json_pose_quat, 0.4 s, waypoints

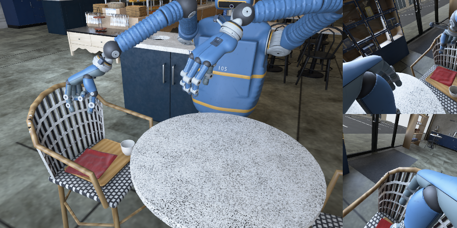R 847 -480 820, 28 8 -96, 29 -96 1, 40, tips 27 29 198, 26 121 200, 11 70 120, -19 64 107. L 679 32 981, -7 -21 -98, -94 34 -1, 92, tips 27 -15 198, 37 -133 200, 7 -134 199, -22 -134 194. Camera 1571 354 1345, -79 -39 -48, -45 90 1
{"right": {"position": [0.847, -0.480, 0.820], "rotation": [0.019, -0.979, -0.146, -0.145], "gripper": 0.040, "thumb": [0.027, 0.029, 0.198], "index": [0.026, 0.121, 0.200], "middle": [0.011, 0.070, 0.120], "ring": [-0.019, 0.064, 0.107]}, "left": {"position": [0.679, 0.032, 0.981], "rotation": [0.087, 0.570, -0.814, 0.066], "gripper": 0.092, "thumb": [0.027, -0.015, 0.198], "index": [0.037, -0.133, 0.200], "middle": [0.007, -0.134, 0.199], "ring": [-0.022, -0.134, 0.194]}}

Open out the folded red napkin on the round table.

{"right": {"position": [0.892, -0.496, 0.639], "rotation": [0.013, -0.981, -0.086, -0.172], "index": [0.027, 0.121, 0.200], "middle": [0.010, 0.070, 0.120], "ring": [-0.019, 0.064, 0.106]}, "left": {"position": [0.680, 0.033, 0.980], "rotation": [0.087, 0.571, -0.814, 0.062], "gripper": 0.093, "middle": [0.007, -0.133, 0.199], "ring": [-0.022, -0.135, 0.194]}}
